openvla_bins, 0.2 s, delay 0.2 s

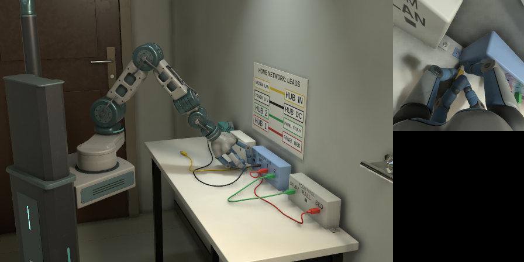R 178 134 1878, 66 71 25, 8 27 -96, 12, tips 0 -15 158, 30 0 157, 0 16 159, 12 0 137. Base. Camera 666, 0 -96 -28

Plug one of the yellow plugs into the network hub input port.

127 128 128 128 128 128 0 128 130 129 128 128 128 128 128 128 128 128 128 128 128 128
